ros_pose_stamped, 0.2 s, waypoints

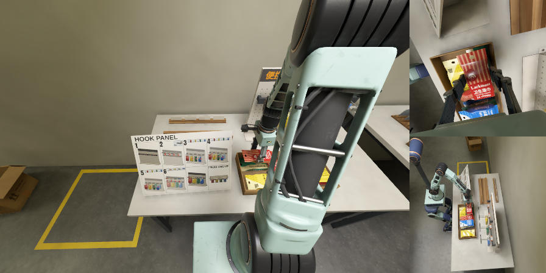R 395 -121 130, 0 -4 -100, 100 5 0, 67. Base. Camera -2 134 715, 66 -1 -75, -2 -100 0
pose: {position: {x: 0.3951, y: -0.1206, z: 0.1304}, orientation: {x: 0.689, y: 0.725, z: -0.015, w: 0.016}}
gripper: {position: 0.0674}
base: {forward: 0.0000, left: 0.0000, turn_left: 0.000}

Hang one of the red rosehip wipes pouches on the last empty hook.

pose: {position: {x: 0.3963, y: -0.1198, z: 0.1643}, orientation: {x: 0.689, y: 0.725, z: -0.016, w: 0.016}}
gripper: {position: 0.0663}
base: {forward: 0.0000, left: 0.0006, turn_left: 0.000}
